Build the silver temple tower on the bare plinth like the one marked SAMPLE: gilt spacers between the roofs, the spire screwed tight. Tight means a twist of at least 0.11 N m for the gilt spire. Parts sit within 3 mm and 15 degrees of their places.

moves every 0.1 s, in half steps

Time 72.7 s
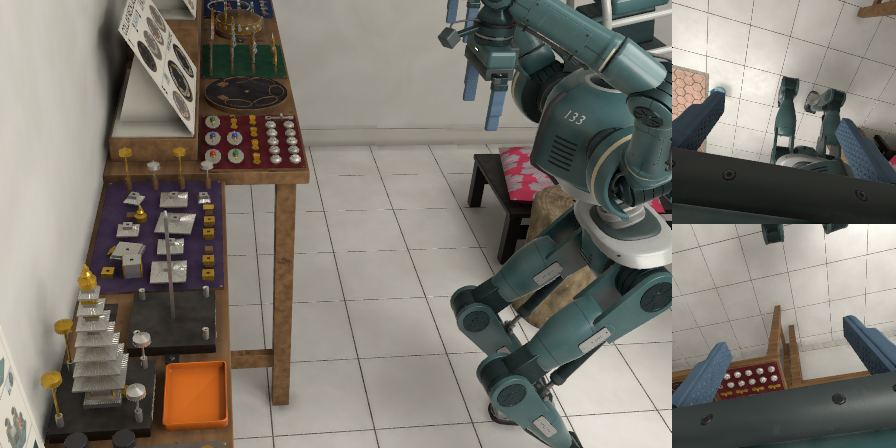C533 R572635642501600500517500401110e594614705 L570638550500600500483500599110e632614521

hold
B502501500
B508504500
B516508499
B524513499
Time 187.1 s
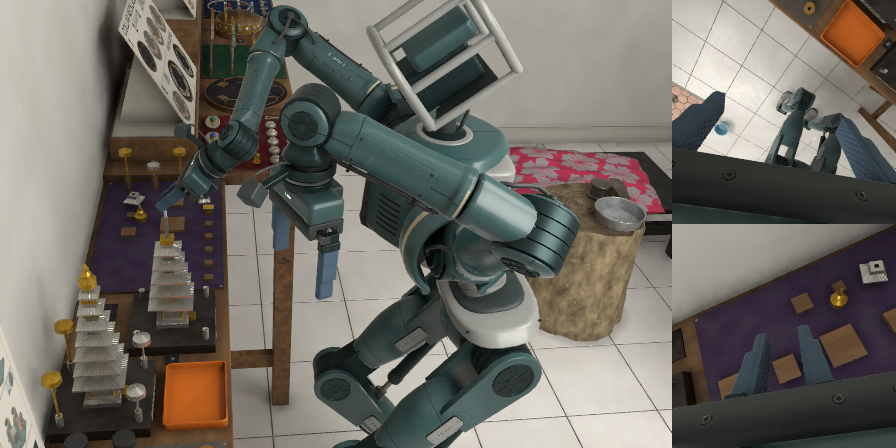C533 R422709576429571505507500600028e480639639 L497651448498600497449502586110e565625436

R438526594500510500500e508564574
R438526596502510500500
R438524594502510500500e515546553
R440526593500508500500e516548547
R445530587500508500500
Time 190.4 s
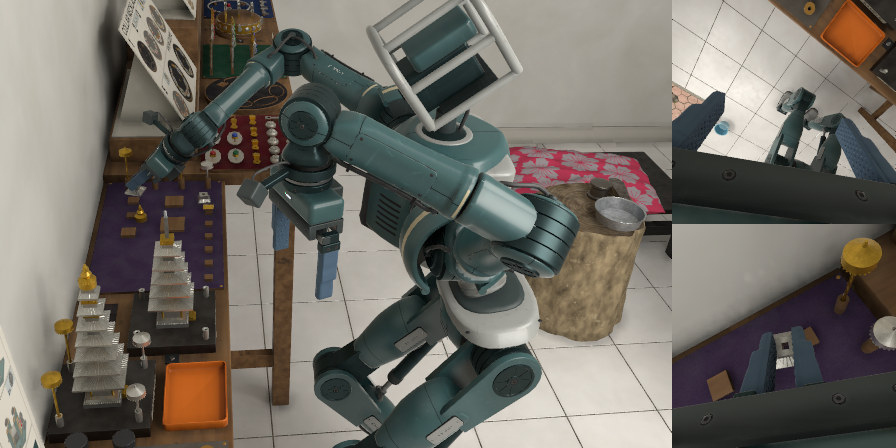C533 R402717605430571510515500599017e484655657 L497651448498600497449502586110e565625436

R534438416500492500500
R536440414500492500500
R538442415500492498500
R538442415500492498500
R537442412500490500500e491460452
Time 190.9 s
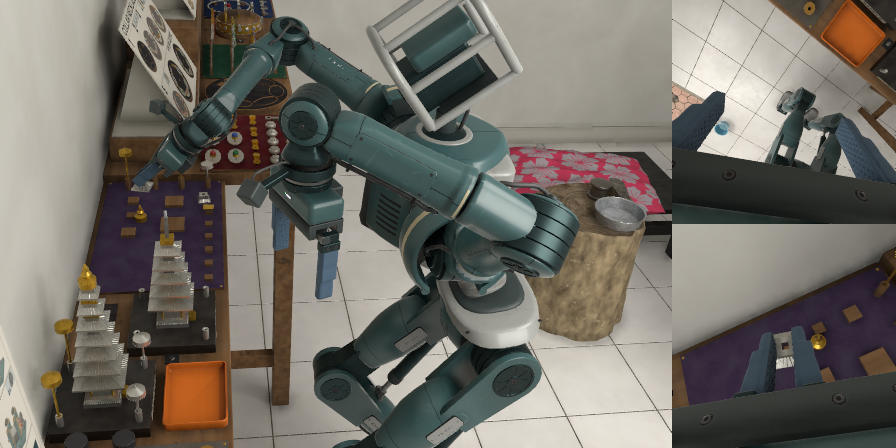C533 R412701583430571505507500600017e481645647 L497651448498600497449502586110e565625436

R537442412500490500500e493458451
R538442415500490500500e495462449
R538444415500490500500e495464447
R536442414500490500500e498464443
R536442414500490500500e500466441
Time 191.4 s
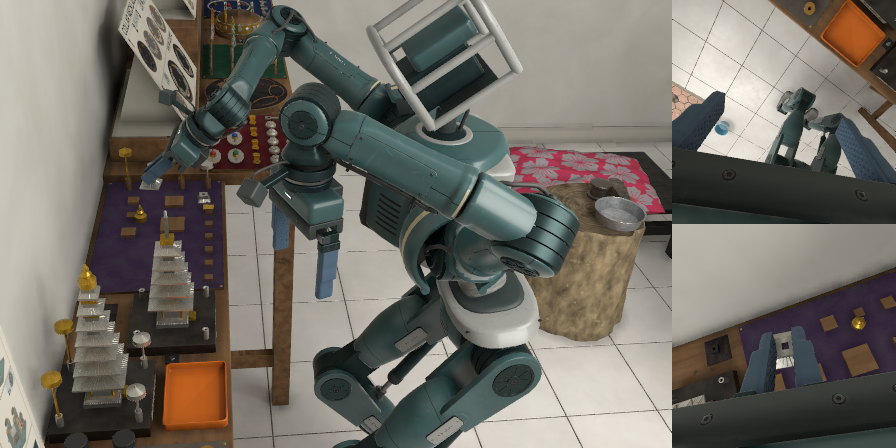C533 R421686560429571499498499600017e479635633 L497650448498600497449502586110e565625436

R538442415498490500500e502468440
R538442415498490500500
R539444413500490500500
R537450410500490500500
R534458404500492500500
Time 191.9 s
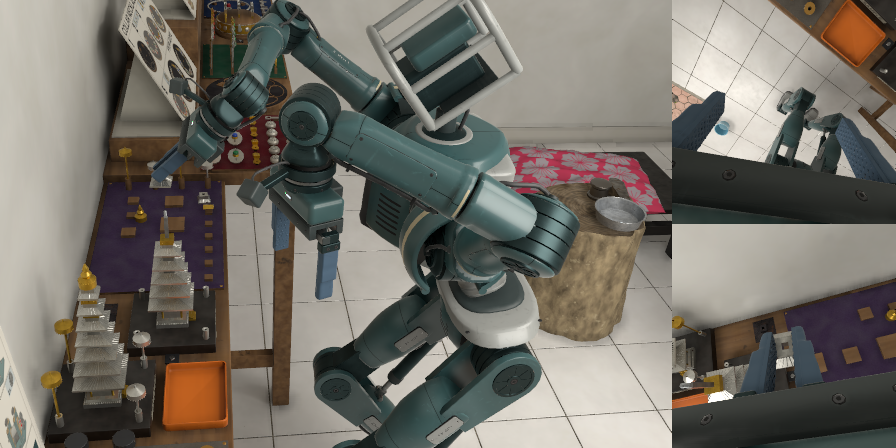C533 R431671537430571493489500599017e480628616 L497651448498600497449502586110e565625436

R530470401500494500500
R524486404
R518498416
R511504437498498500500
R506504460
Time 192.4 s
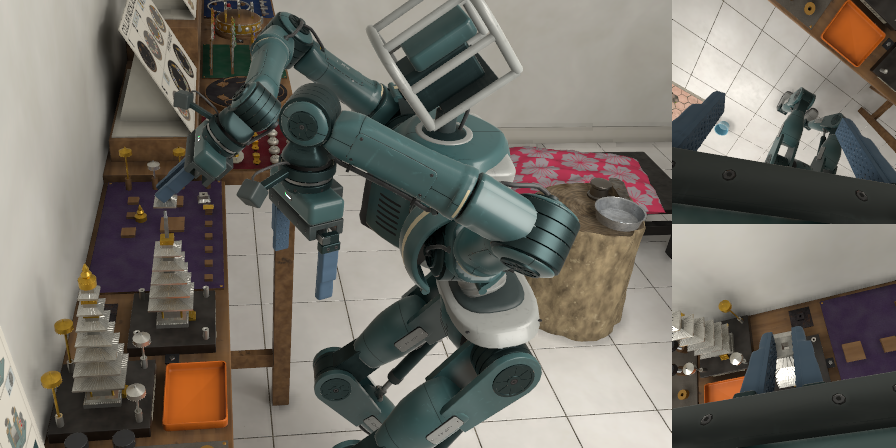C533 R437667514430571491487500599017e482627594 L497651448498600497449502586110e565625436

R502502484
R501500496
hold
hold
R500508500
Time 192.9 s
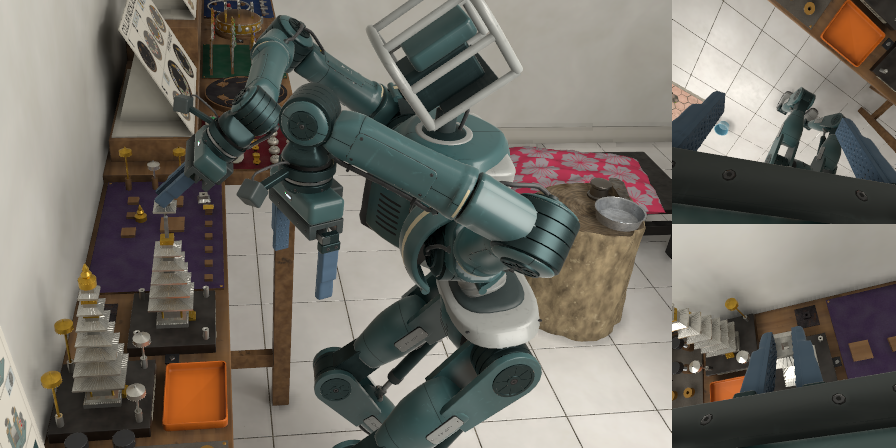C533 R438668512430571490486500599017e483628592 L497651448498600497449502586110e565625436

R500516500
R500520500
R500522500
R500528500e498504500
R498534500
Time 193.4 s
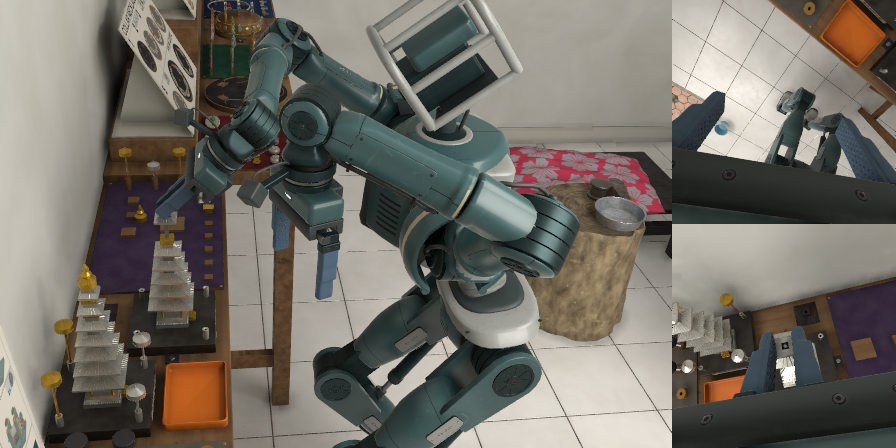C533 R438674512430571490486500599017e482629592 L497651448498600497449502586110e565625436

R500540500500498500500
R500544500
R500534500
R500520498
hold
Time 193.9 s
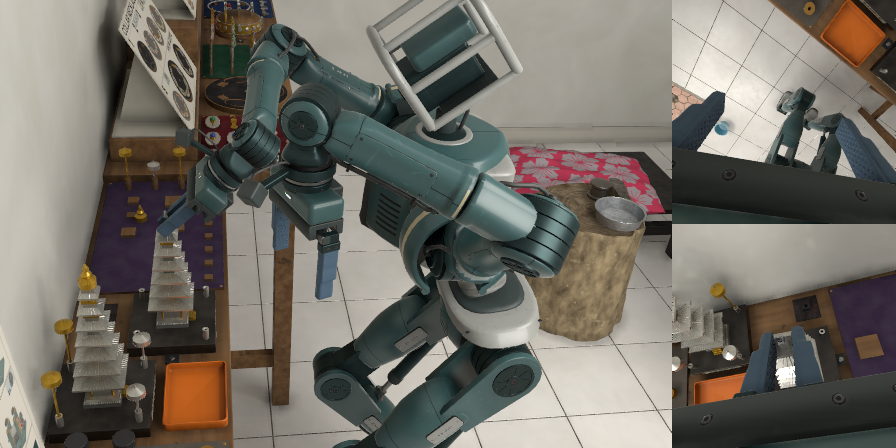C533 R438682512430571490486500599017e480632592 L497651448498600497449502586110e565625436

hold
hold
R500498500500500502515
R502496500
R512492502500500500500
R524488503
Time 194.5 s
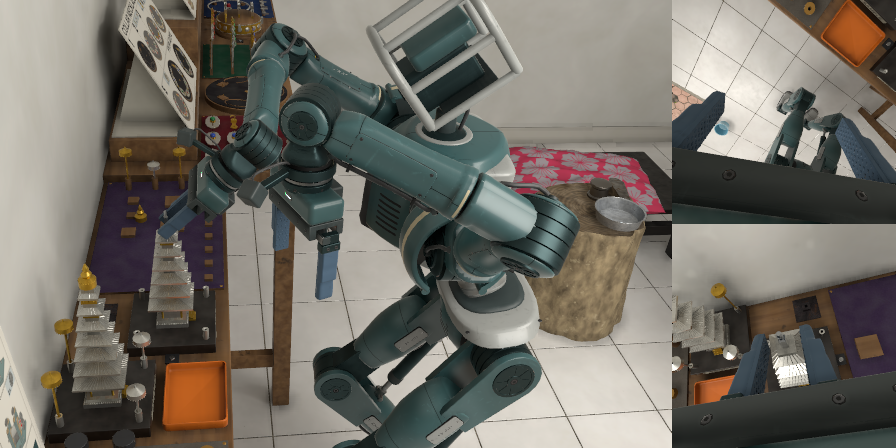C533 R439681512430571490485500599032e480631592 L497651448498600497449502586110e565625436

R541484510
R550484521498504498500
R538500548493516491500
R518522573488530482500
R501540593485538478500e485506566
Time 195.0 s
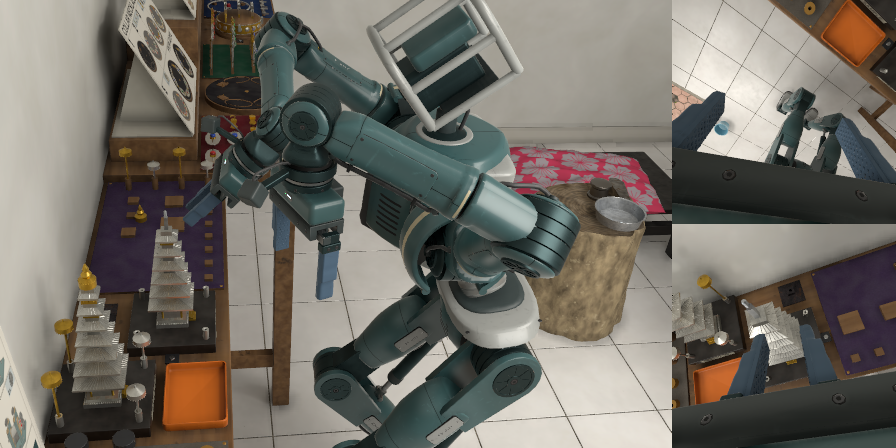C533 R448681522434575494497505600032e481628600 L497651448498600497449502586110e565625436

R494550602483540477500e483514576
R491552606481542475500e484522585
R491552606483544475500
R491550606487544478500
R491550606491546480500
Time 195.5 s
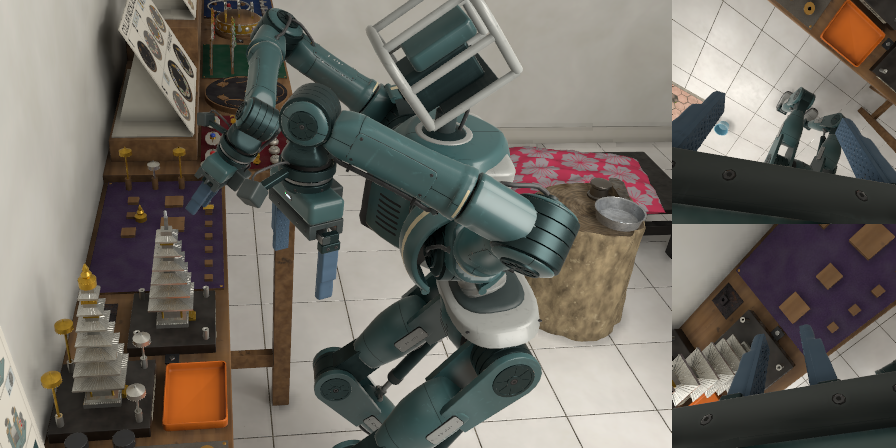C533 R446694549451587504537517591032e477634621 L497651448498600497449502586110e565625436

R491548606492548483500
R491550606495548481500
R491548606495548481500
R491548606494548483500e515528567
R493548606498550488500e518524559
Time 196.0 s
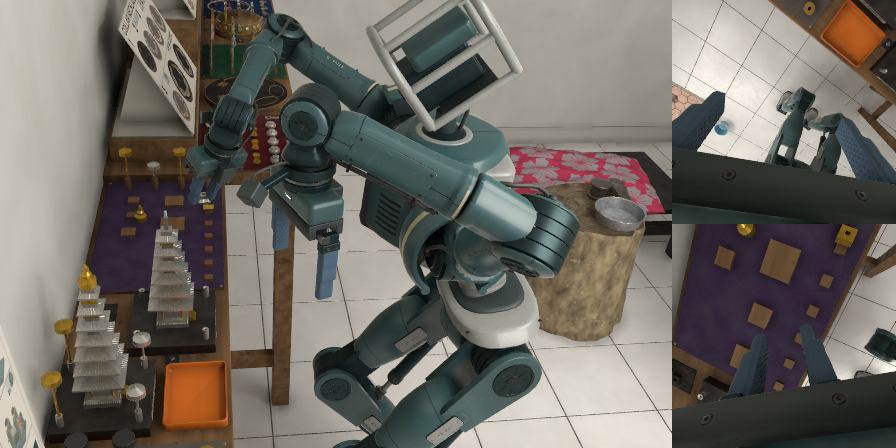C533 R444707577470594516575512565032e479642641 L497651448498600497449502586110e565625436

R493546606502550488500e517526553
R491546606506548489500e515528549
R492548602505544491500e516528545
R493550594505542493500
R494548582503540492500
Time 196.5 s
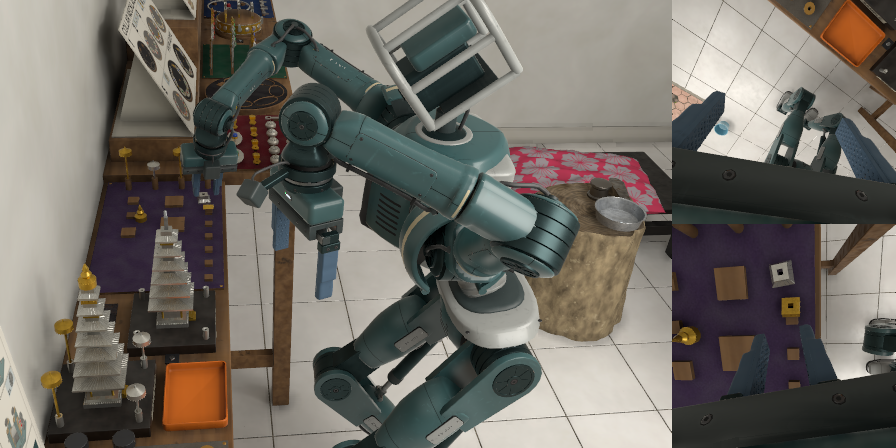C533 R442719605489595528596503528032e483650654 L497651448498600497449502586110e565625436

R496540554503528494500
R498528526503516496500
R499514508
hold
R500500500
R500500500500500500500
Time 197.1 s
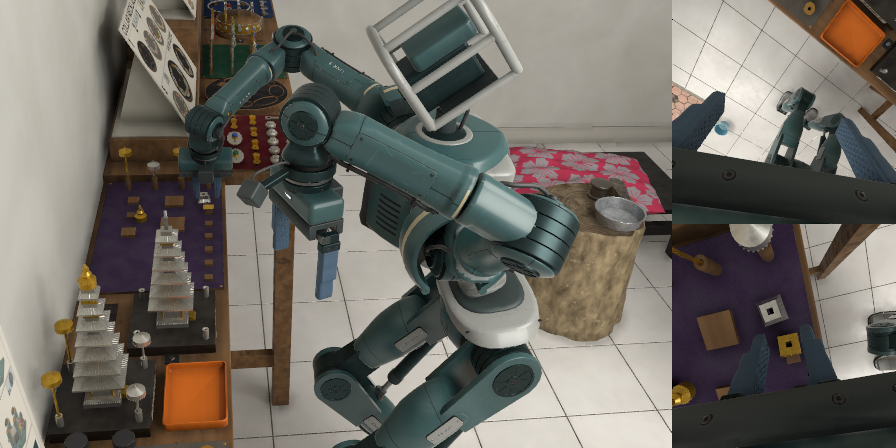C533 R441726612496595531599500514032e484653656 L497651448498600497449502586110e565625436

R500502500
R502506502
R501512504498498500500
R502520500
R503524494500498498500
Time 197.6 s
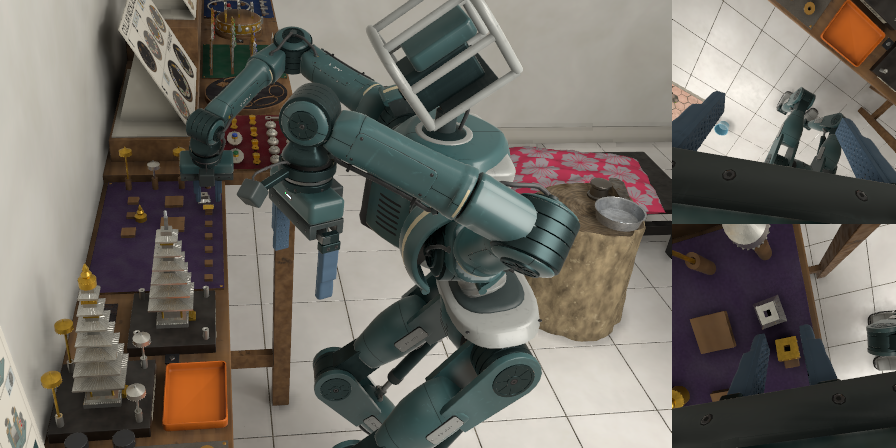C533 R441728613496595530599500514032e484655657 L497651448498600497449502586110e565625436

R501522492
R501516492500500500500
R501510494
R501506496500500500468
hold
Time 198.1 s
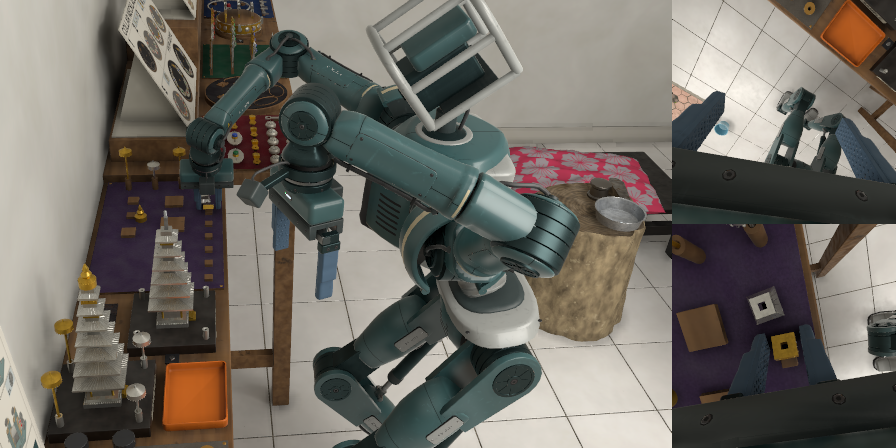C533 R442732611497595530599499515026e482656655 L497651448498600497449502586110e565625436

hold
hold
hold
hold
R500496500
R500486500500496502500
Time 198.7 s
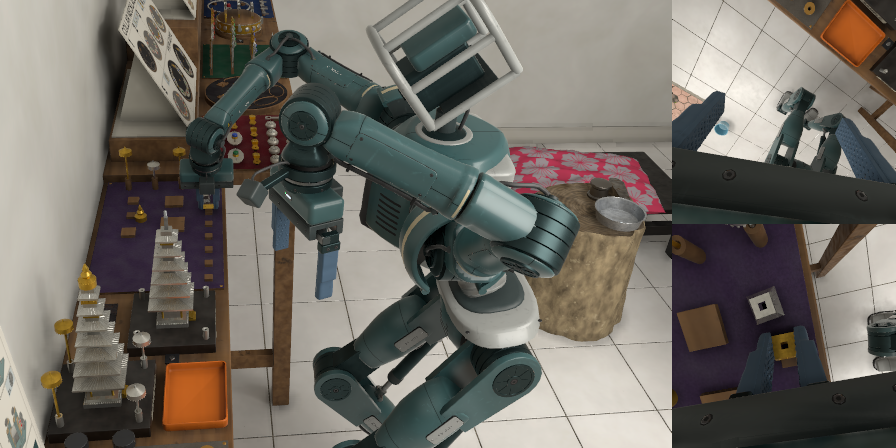C533 R442732611497595530599499515021e482656655 L497651448498600497449502586110e565625436

R500470500502490502500
R498442500503484505500e514470504
R496416497505478507500
R497398493507470509500
R498390488509466509500
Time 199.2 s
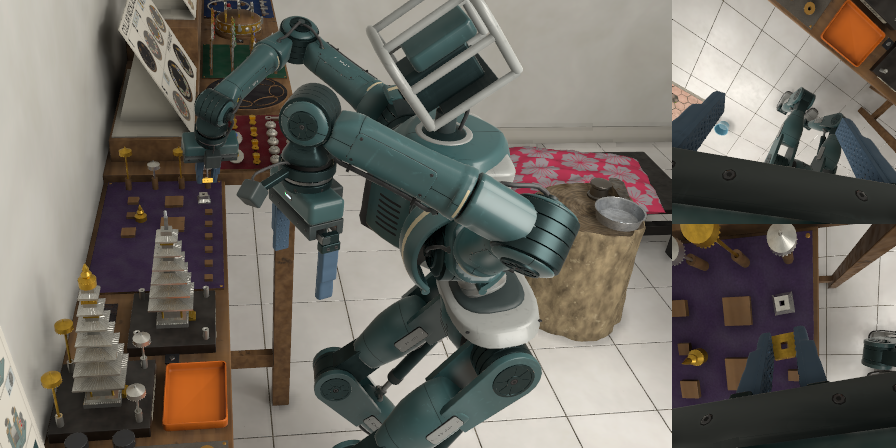C533 R441712610484594532594504535021e486649657 L497651448498600497449502586110e565625436

R497388477509462509500
R497390467509458511500e518452488
R497396453510452514500e515450482
R497404437512448516500e508454473
R498424417512446516500e497460461
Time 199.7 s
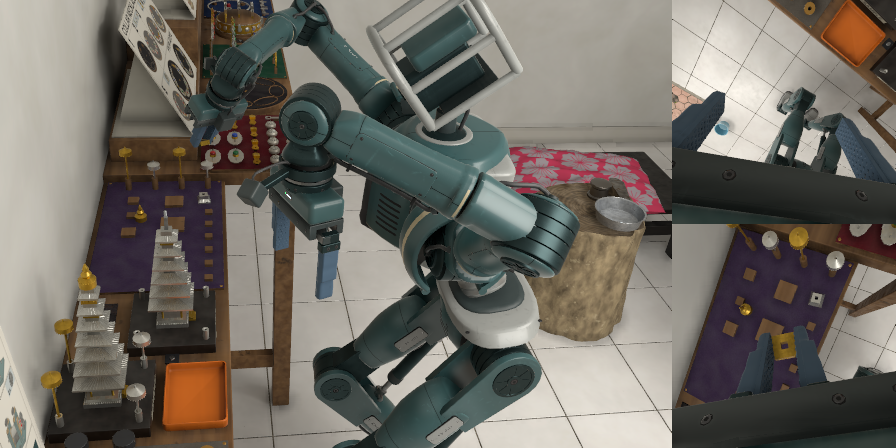C533 R440685598460587528570509571021e490636653 L497651448498600497449502586110e565625437

R498444401512444516500e489464452
R499462391510450514500e482468441
R500472385509456511500e479472432
R502476383507460511500e480476426
R502476383507462511500e484478425
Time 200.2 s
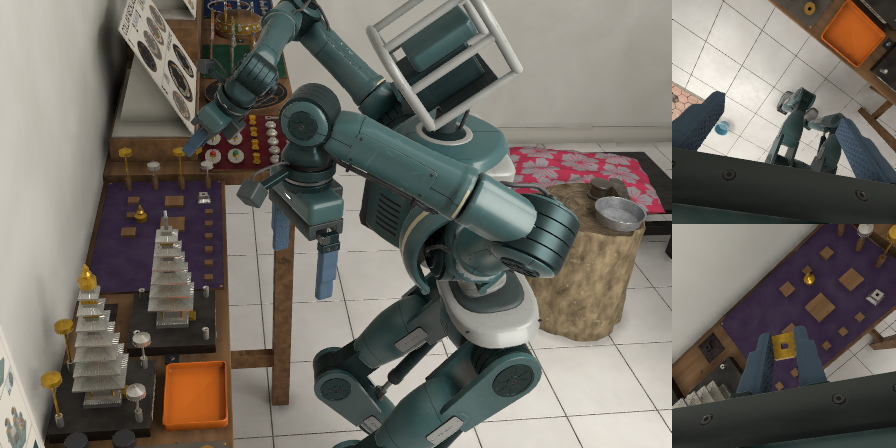C533 R440675568441580514533508594021e486628637 L497651448498600497449502586110e565625436

R502476385507462511500
R502476383509462511500
R504478383507462511500
R502480383507462511500
R496484382507464511500
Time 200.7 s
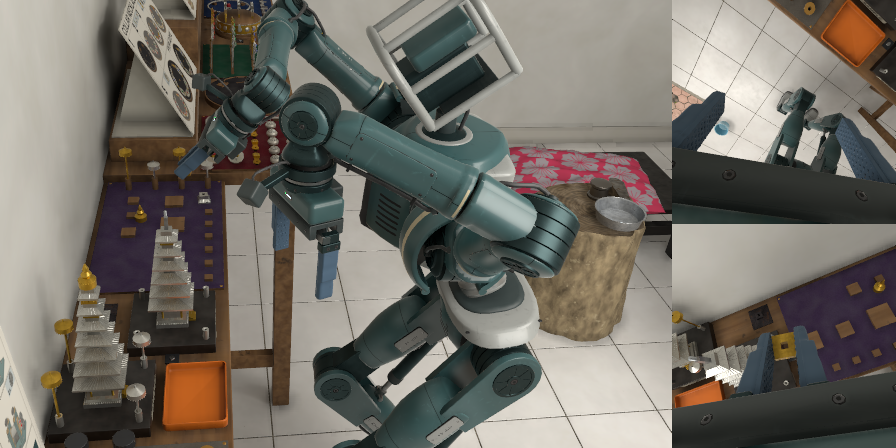C533 R441670540432574499502503600021e483625616 L497651448498600497449502586110e565625437

R492490384505468509500
R489500393503480507500e500506417
R485506407
R487508434
R489506460
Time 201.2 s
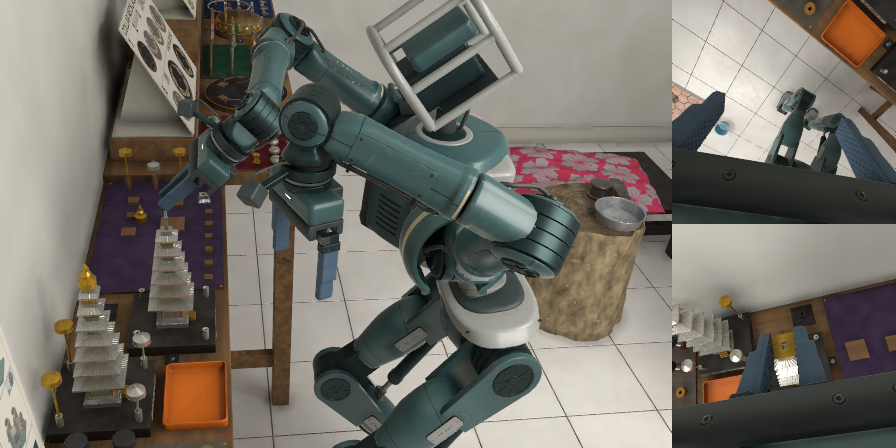C533 R438670513430571491486499599021e483627594 L497651448498600497449502586110e565625436

R492504483
hold
hold
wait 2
R500506502
R500516502
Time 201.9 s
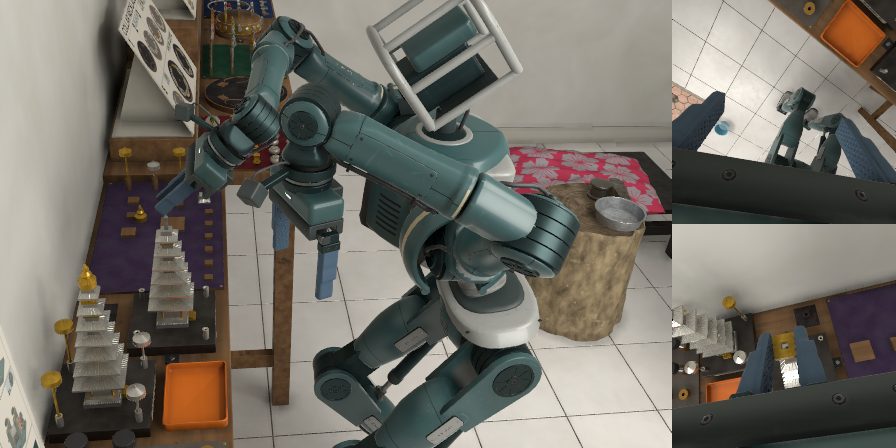C533 R438671512430570490486500599021e482628592 L497651448498600497449502586110e565625436

R500522500
R500526500
R500530500
R498534500
R498528500
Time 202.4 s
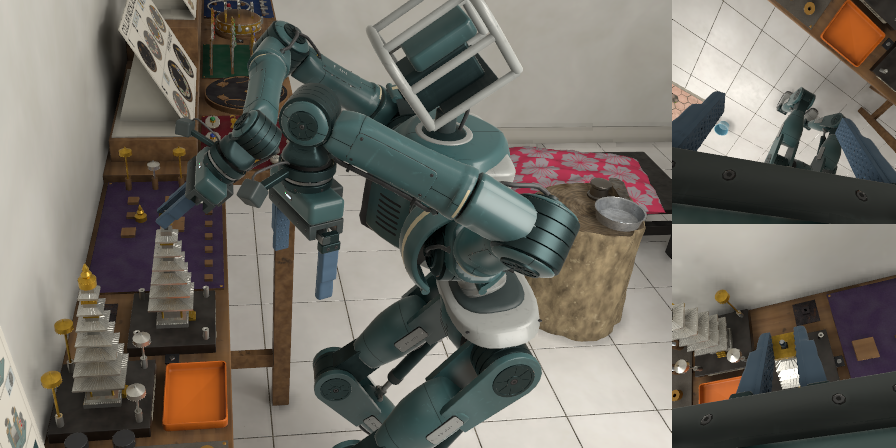C533 R437678512430570490486500599021e481631592 L497651448498600497449502586110e565625436

R500520500
hold
R500504500
R500500500
hold
R500500500500500500515
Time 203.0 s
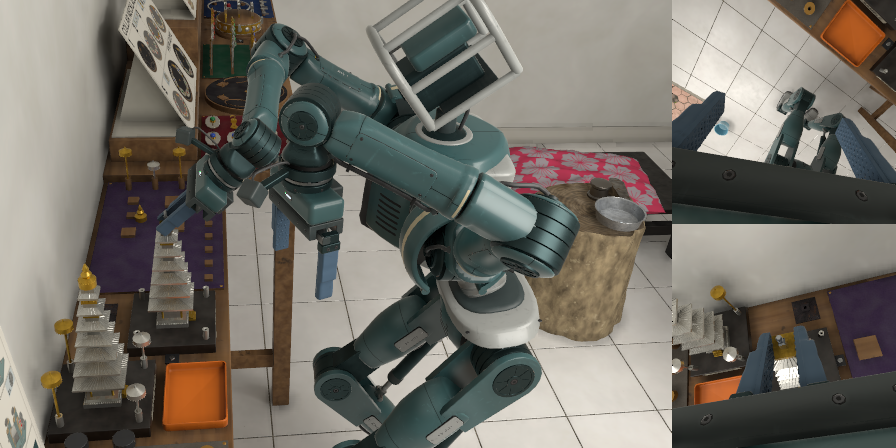C533 R437681512430570490486500599021e480632592 L497651448498600497449502586110e565625436

R500498500500500500514
R502496500
R512492502
R524488503
R539484510
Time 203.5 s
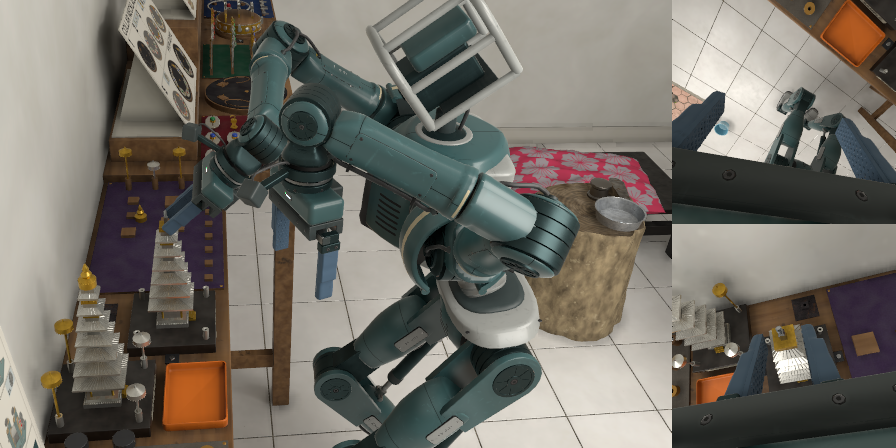C533 R441679512430570490486500599035e481630592 L497651448498600497449502586110e565625436

R548484521
R538496544
R521516568500498500493e497488564
R500532587e492498584
R490540598500496498500e489508595
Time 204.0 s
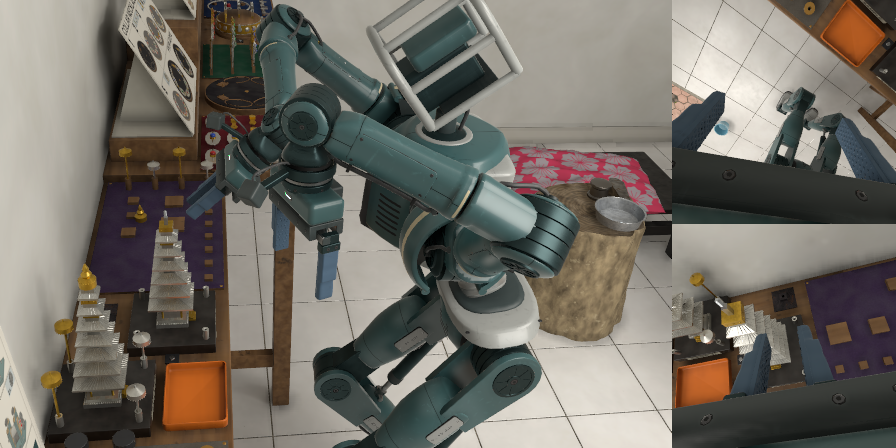C533 R447681526429570489485500599028e481627606 L497651448498600497449502586110e565625436

R488544601e490516600
R488544601500498500500e496520600
R488544601500498500500e504526600
R486544601502496500500e510530602
R486544601e516536603
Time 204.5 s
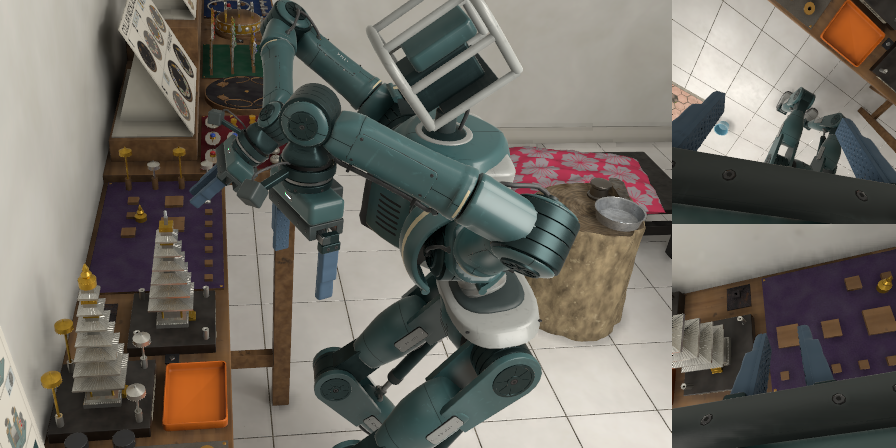C533 R444692553430570487482500598028e481633633 L497651448498600497449502586110e565625436

R488544601500498500500e524540602
R488544601500498500500e534544606
R487546603e542550603
R487546603502496500500e552556600
R487544603e563560596
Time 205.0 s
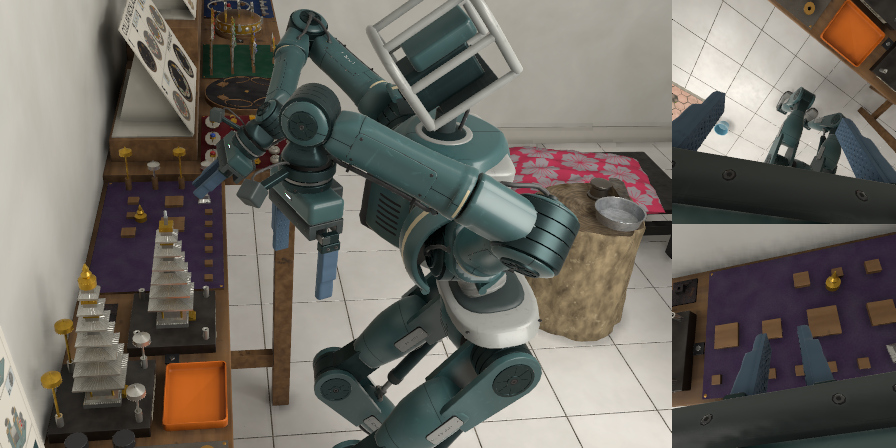C533 R441705583431570484478500598028e491646660 L497651448498600497449502586110e565625436

R487542603500498498500e572568589
R490544602500498498500e579582582
R488544601502498500500e586588575
R488546601502498500500e589582559
R489546593502498500500e583560542
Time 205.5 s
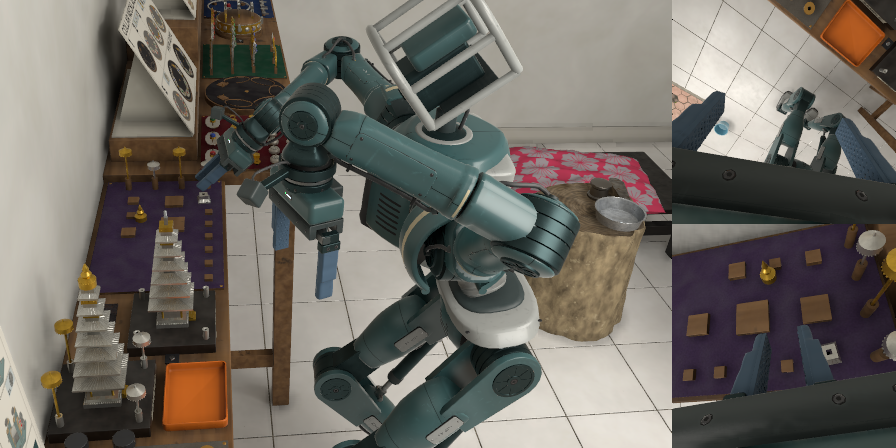C533 R437717609431571483476500597028e512666681 L497650448498600497449502586110e565625436

R491546579500498500500
R494538554500498500500
R498530528
R499516510
hold
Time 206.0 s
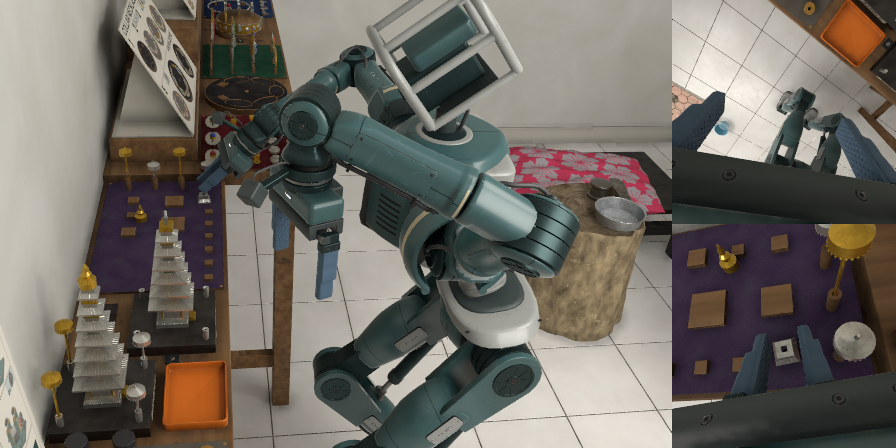C533 R436725619432571482475500597028e523673685 L497651448498600497449502586110e565625436

hold
hold
R500508498
R501516496500498500500
R501522496
R499520496500498500500
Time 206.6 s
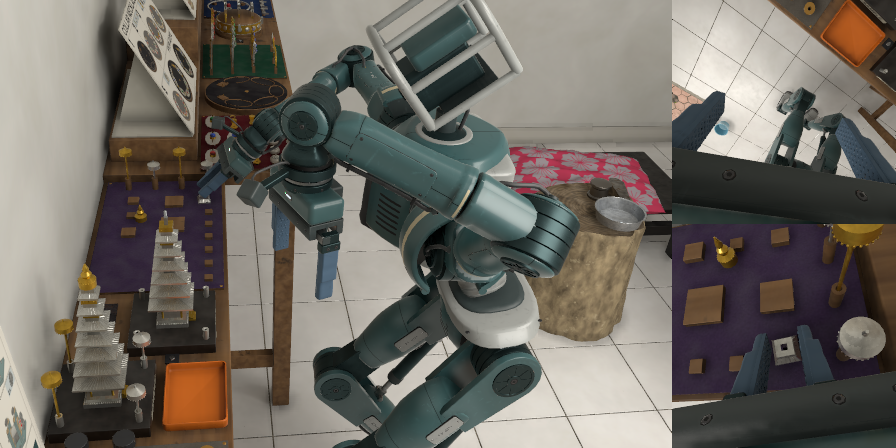C533 R436728618432571481474500596028e522673685 L497651448498600497449502586110e565625436

R500514498
R500506500
hold
hold
R500502500500500500472
hold
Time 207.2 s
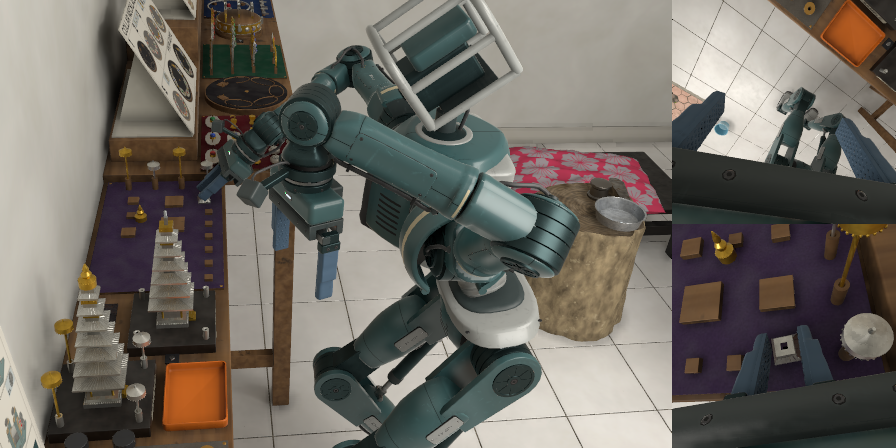C533 R436729618432571481473500596027e521673684 L497651448498600497449502586110e565625436

hold
hold
R500498500
R500488500
R501474496
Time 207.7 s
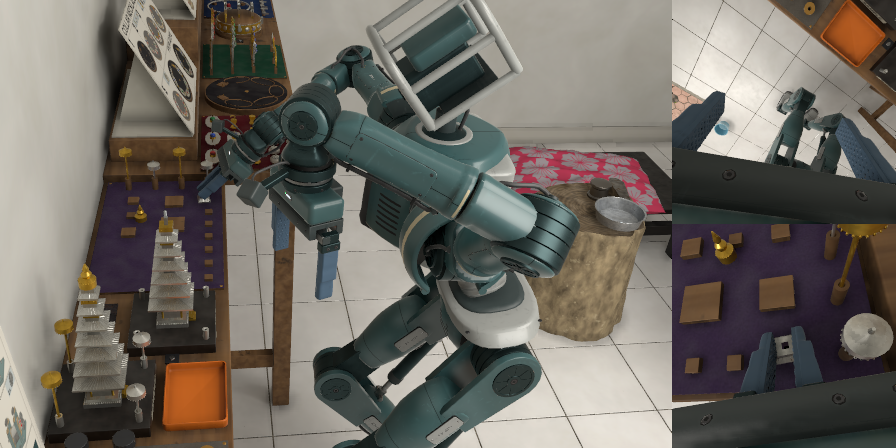C533 R436729618432571481473500596017e522673685 L497651448498600497449502586110e565625436

R501458480
R500446458500502500500
R499438435
R497436419500504500500
R496436411
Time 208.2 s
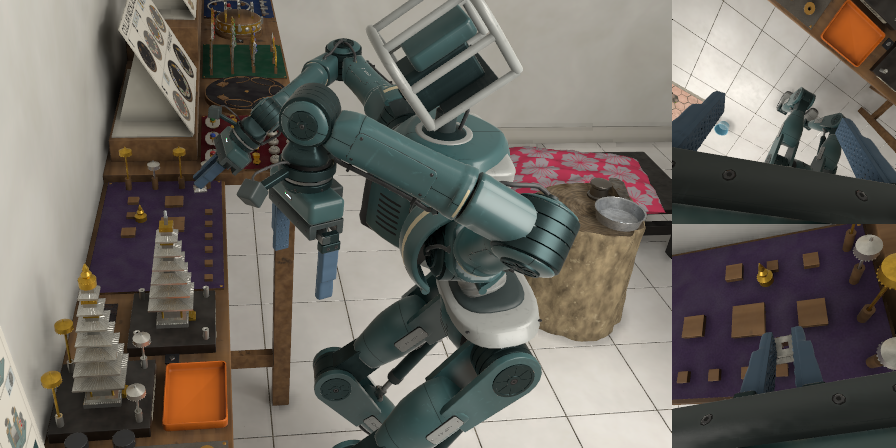C533 R436714606431571482475500597017e511667680 L497651448498600497449502586110e565625436

R499440407500504500500
R499440407e420440436
R499440407498502500500e429438429
R499440409498504500500e436440422
R501442409e445442418
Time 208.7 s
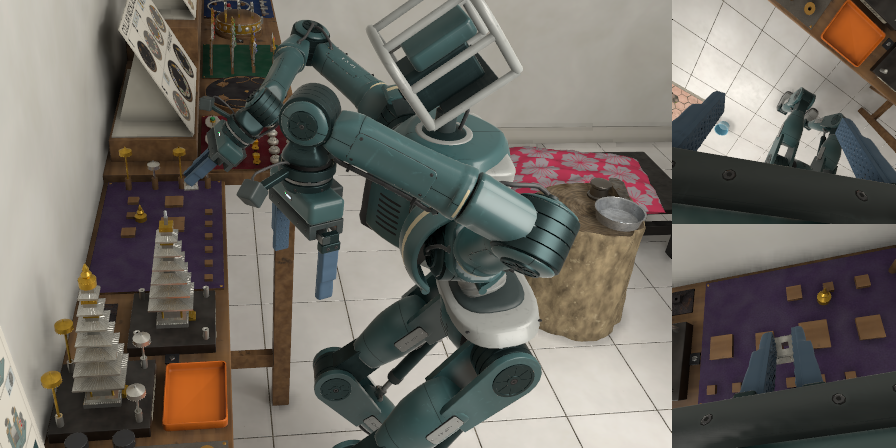C533 R436700584431571484478500598017e491651663 L497651448498600497449502586110e565625436

R499442409500504502500
R499442407
R501442407500502500500
R501440409500504500500
R501440409498504500500e483456407
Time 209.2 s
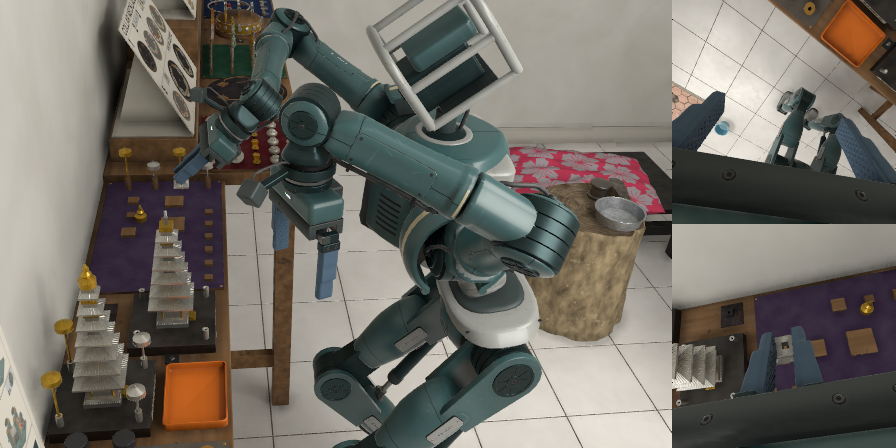C533 R436683557430571488482500598017e480638639 L497651448498600497449502586110e565625436

R499442409498504500500e491458406
R499444407
R501446405500502500500
R504456404500502500500
R506468400500504502500
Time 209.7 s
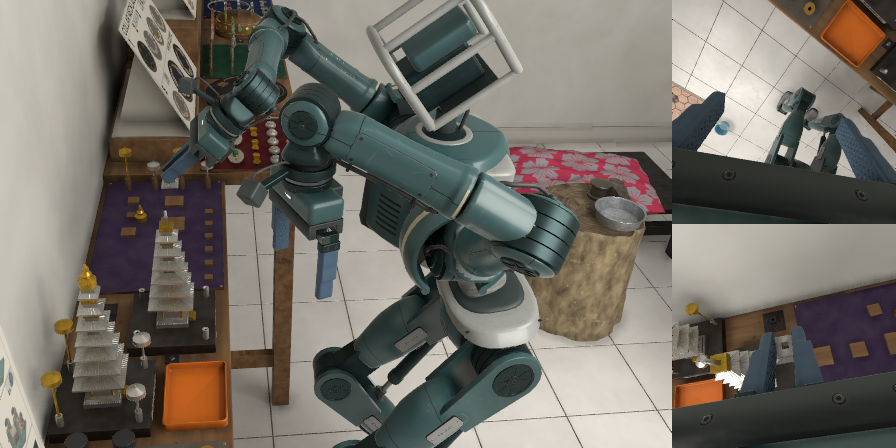C533 R436670535430571489485500599017e479630613 L497651448498600497449502586110e565625436

R507482404500502502500
R508494412
R505502438
R503504462
R502502484
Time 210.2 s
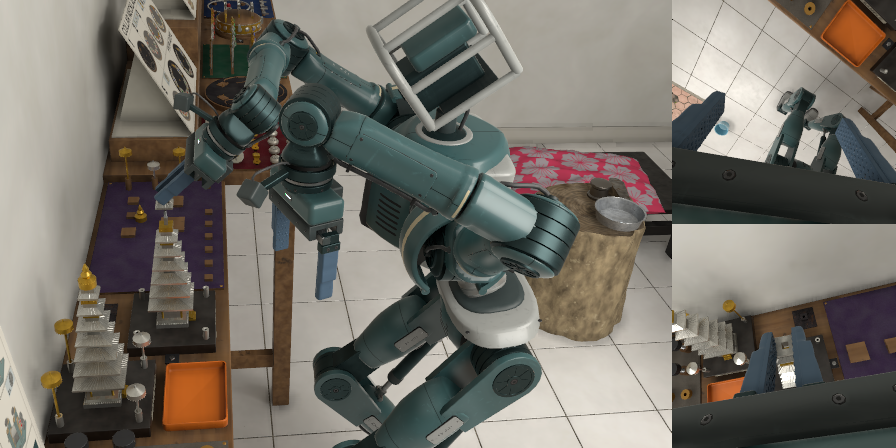C533 R437667512430571490486500599017e481630593 L497651448498600497449502586110e565625436

hold
R500500500
hold
R500502500
R500508500
R500514500
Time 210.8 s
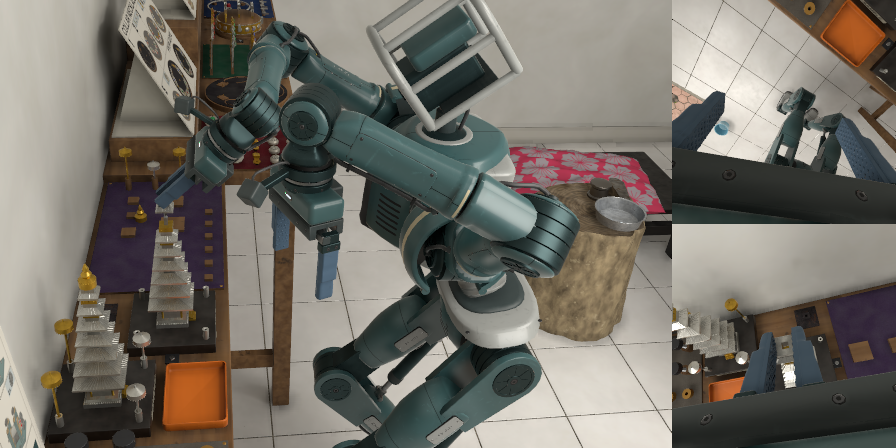C533 R438668512430570490486500599017e481630593 L497651448498600497449502586110e565625436

R500518500
R500520500
R500522500
R498522500
R500520500
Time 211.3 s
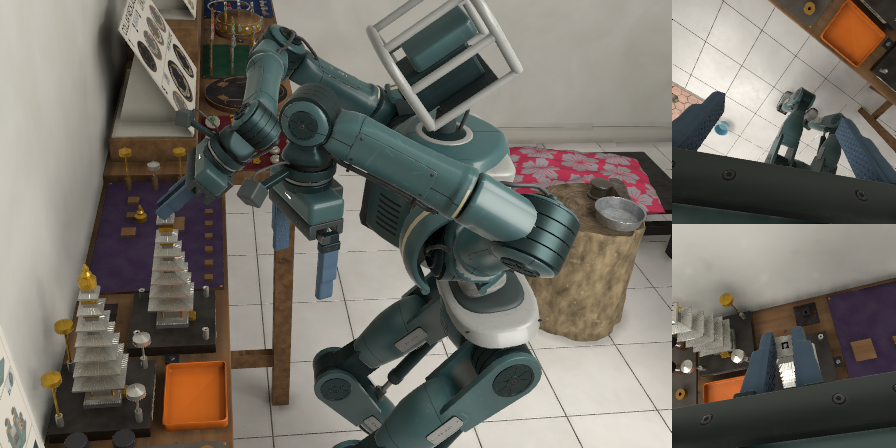C533 R438673512430571490486500599017e479632593 L497651448498600497449502586110e565625436

R500516500
R500510500
hold
hold
R500498500500502498515
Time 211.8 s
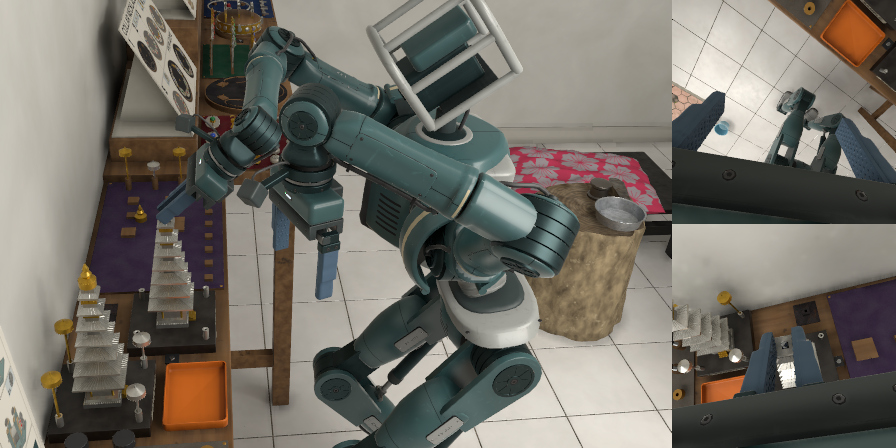C533 R438676512430571490486500599017e479633593 L497651448498600497449502586110e565625436

R502496500
R512492502500500500500
R526488504
R537484509e512478512
R544484516502496500500
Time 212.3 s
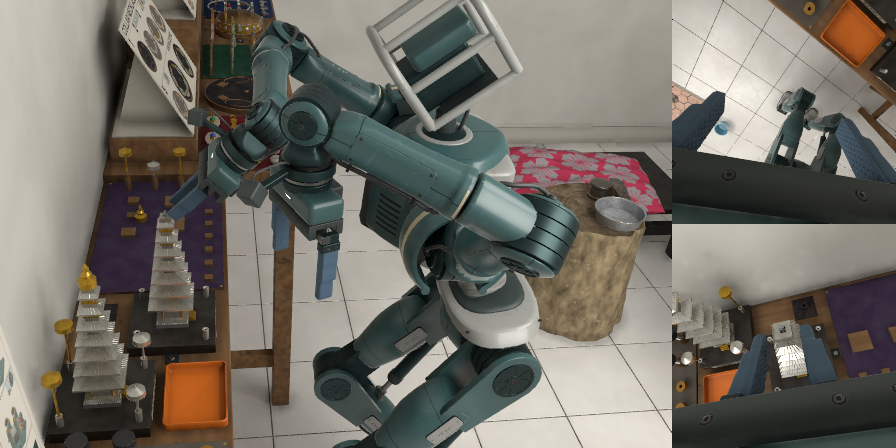C533 R442673513430571490486500599032e480631594 L497651448498600497449502586110e565625436

R528494528517482496500
R507508539531468492500
R482526556544454488500
R468536572550444487505
R461540577551440485500
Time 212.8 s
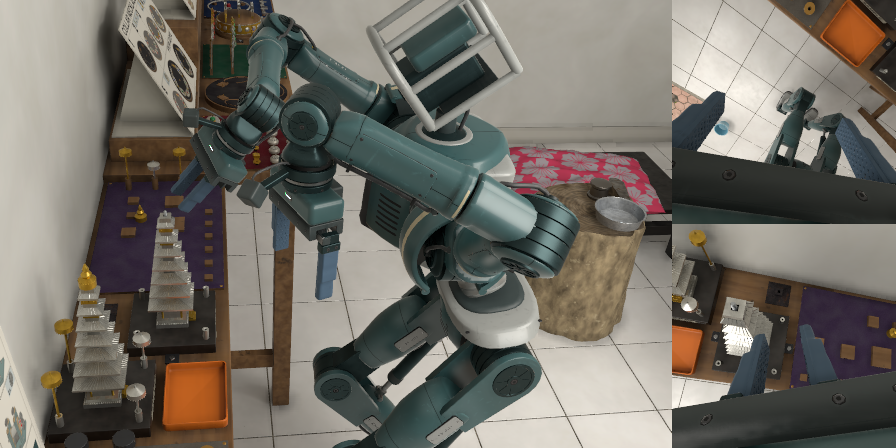C533 R442677527440579491450471582032e478631606 L497651448498600497449502586110e565625436

R461542577549436485500
R461542575546434486500
R461542577544432486500
R461540577542430486500
R461540575540430486500
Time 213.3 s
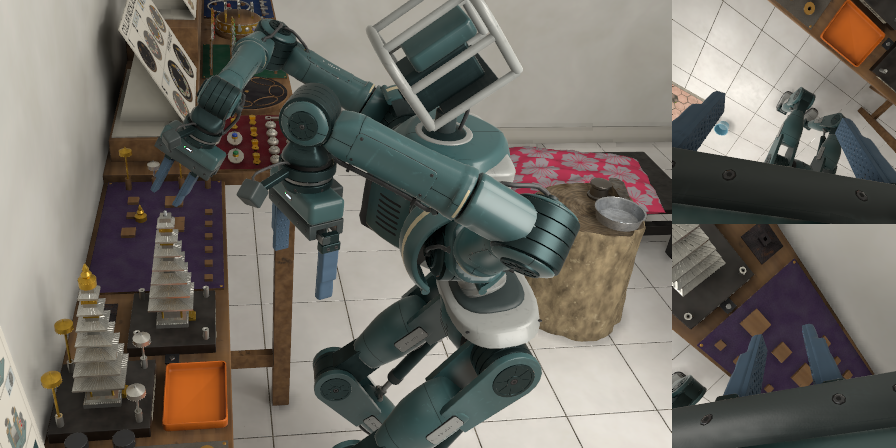C533 R431688548456590493412459522037e474640623 L497651448498600497449502586110e565625436

R463540576536428485500
R463540576535426483500
R461538577531426484500
R463538576529424484500
R463538576527424484500
